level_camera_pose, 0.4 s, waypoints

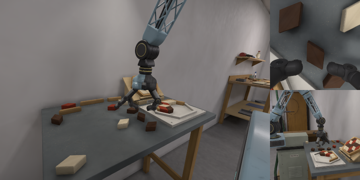R 51 238 574, 0 100 0, -99 0 15, 41, tips 0 -33 158, 30 123 159, 0 31 160, -30 121 161. Base. Camera 295, 2 24 97, 100 -7 0
R513560394500600500401500515041t500500500i500500500m500500500r500500500 B500500500

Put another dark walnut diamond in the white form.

R512563394500600500401500515040i500502498r500502498
